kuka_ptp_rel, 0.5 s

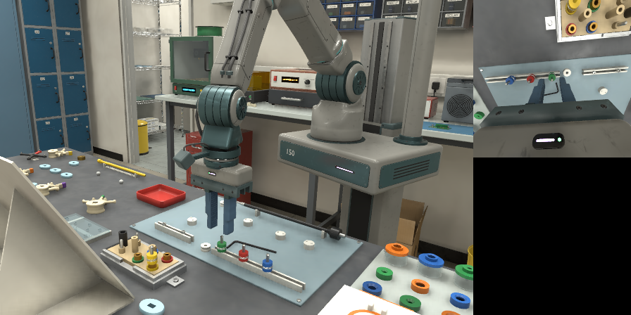R joints -9 45 13 100 -16 36 14, 563 166 69, 1 0 -100, 29 -96 0, 30. Torso joints 544. Camera 922 724 385, -56 -79 -27, -82 57 2

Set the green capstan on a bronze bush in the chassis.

PTP_REL {A1 -0.82, A2 3.17, A3 -1.14, A4 -0.21, A5 -0.70, A6 -3.05, A7 0.59}
